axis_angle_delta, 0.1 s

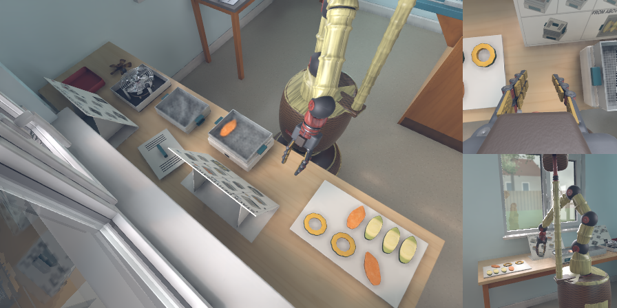R 443 216 866, 41 3 -91, 11 -99 2, 58. Base. Camera 851 485 1780, -25 -45 -86, -76 64 -11

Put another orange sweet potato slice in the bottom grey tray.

position: -1.3 6.5 -1.3; rotation: 0.83 0.34 0.44 1.0
